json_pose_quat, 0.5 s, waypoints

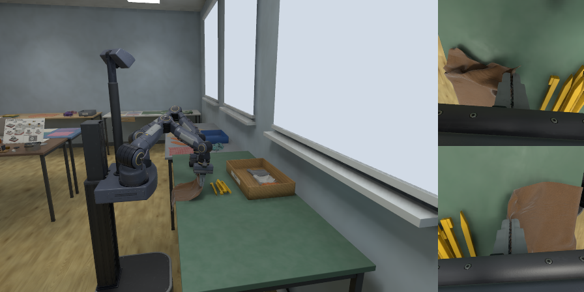R 439 -140 83, -10 0 -99, -99 0 10, 2. L 438 74 81, -10 -23 -97, 99 1 -10, 2. Base. Camera 260 -1587 688, 19 95 -25, 98 -19 0
{"right": {"position": [0.439, -0.140, 0.083], "rotation": [0.038, 0.707, -0.705, -0.035], "gripper": 0.002}, "left": {"position": [0.438, 0.074, 0.081], "rotation": [0.047, 0.693, 0.710, -0.119], "gripper": 0.002}, "base": [0.000, 0.000, 0.000]}

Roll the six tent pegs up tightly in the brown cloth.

{"right": {"position": [0.467, -0.139, 0.052], "rotation": [0.036, 0.707, -0.705, -0.034], "gripper": 0.000}, "left": {"position": [0.465, 0.076, 0.050], "rotation": [0.070, 0.688, 0.708, -0.139], "gripper": 0.000}}
